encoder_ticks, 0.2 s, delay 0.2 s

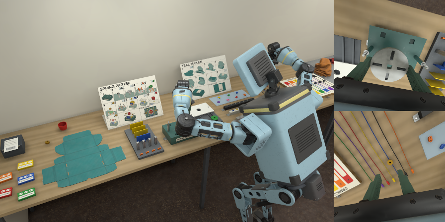R joints 139 65 -92 65 -89 105 -151, 533 -571 980, 0 0 -100, 48 88 0, 40. L joints 136 56 -89 98 99 -101 30, 522 328 965, -1 1 -100, 22 98 1, 83. Torso joints 328. Base. Camera -563 1241 2002, 66 -48 -58, -59 -80 -1
3630,2791,1004,2793,1033,3245,325,40,3594,2682,1034,3161,3177,894,2393,83,328,0,0,2048

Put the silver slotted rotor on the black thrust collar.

3629,2792,1003,2794,1033,3244,325,40,3553,2715,1012,3175,3141,942,2367,69,329,0,0,2048
